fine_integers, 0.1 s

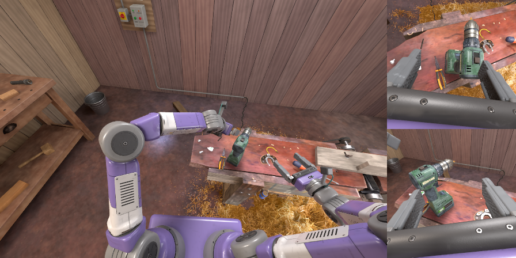R 364 -388 1076, 90 33 -27, 37 -93 9, 94. L 517 -142 1094, 48 -47 -74, -59 -80 12, 94. Camera 46 4 1675, 62 3 -78, 5 -100 0
36355,-38766,107554,-23220,-5228,-17945,9400,51736,-14244,109356,25376,-7764,9122,9400

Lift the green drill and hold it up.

37326,-37824,107280,-23281,-4840,-17436,9400,50198,-18673,107365,26999,-7876,7952,9400
